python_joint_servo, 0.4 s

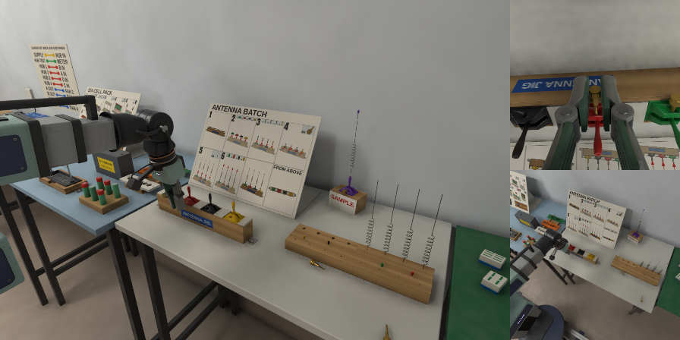R joints -85 85 44 46 0 -76 -4, 96 583 70, 1 16 -99, -100 2 0, 10. Torso joints 652. Base. Camera 665 128 476, -52 75 -41, 83 56 -2
arm.servo_j([-1.490, 1.484, 0.044, 0.046, 0.006, -1.325, -0.064])
arm.gripper.move(0.010)
torso.move(0.652)
base.move(0.000, 0.000, 0.000)

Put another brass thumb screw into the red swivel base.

arm.servo_j([-1.490, 1.485, 0.048, 0.050, 0.007, -1.323, -0.060])
arm.gripper.move(0.000)
